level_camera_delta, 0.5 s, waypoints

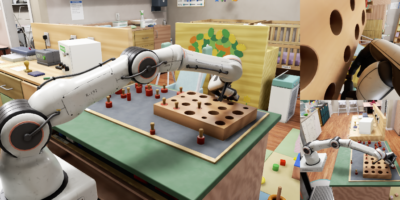R 371 449 1190, 62 68 40, -59 6 81, 6, tips 24 46 154, 25 84 157, 9 62 105, -14 57 94, -30 55 85. Base. Camera 494, -1 35 94, 100 3 0

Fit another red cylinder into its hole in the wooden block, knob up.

R500501500500500500494t501506498i502493497m500500496r500500496l500501497 B500500500
